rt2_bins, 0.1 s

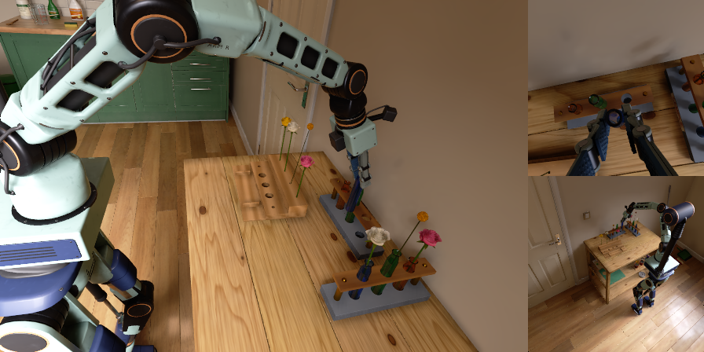R 727 -9 1077, 44 5 -90, 10 -100 -1, 21. Base. Camera 319 -539 1491, 22 78 -58, 97 -21 9

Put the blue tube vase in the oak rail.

0 140 124 127 127 128 125 225 128 128 128
